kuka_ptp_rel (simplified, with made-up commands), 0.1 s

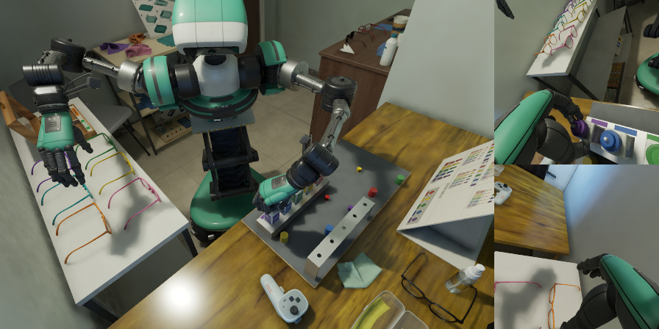R joints 56 119 -20 119 110 -63 18, 444 -398 277, 0 0 -100, 100 0 0, 96, tips 15 -12 123, 21 106 124, 4 106 125, -13 107 122, -28 104 102. L joints 107 31 -87 70 123 -79 -68, 586 68 120, 1 2 -100, 27 96 2, 31, tips 16 -24 124, 24 -70 125, 7 -70 125, -10 -40 65, -21 -40 59. Torso joints 135. Base. Camera 987 -66 706, -70 12 -70, 22 97 -5

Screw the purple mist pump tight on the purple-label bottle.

R: PTP_REL {A1 -0.17, A2 -0.05, A3 0.30, A4 -0.11, A5 0.02, A6 -0.12, A7 0.04}
L: PTP_REL {A1 2.29, A2 3.07, A3 -2.80, A4 6.00, A5 -4.49, A6 6.73, A7 13.31}
L: SET_little({little_x 0.6, little_y 0.5, little_z 1.1})
